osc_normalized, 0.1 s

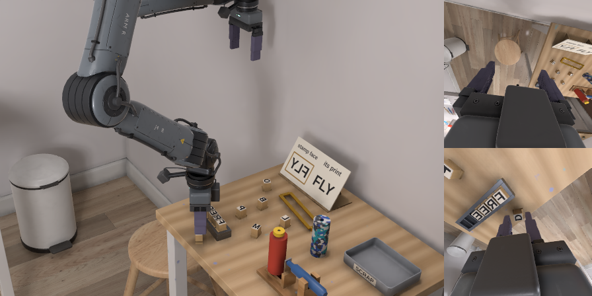R 137 -288 854, 0 0 -100, -53 -85 0, 31. L 494 41 1121, 0 0 -100, 0 -100 0, 94. Base. Camera -494 -1311 1789, 48 71 -51, 83 -55 1

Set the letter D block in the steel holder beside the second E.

[0.000, 0.000, -0.016, 0.000, 0.000, 0.000, 0.34, 0.000, 0.000, 0.000, 0.000, 0.000, 0.000, -1.00, 0.000, 0.000, 0.000]
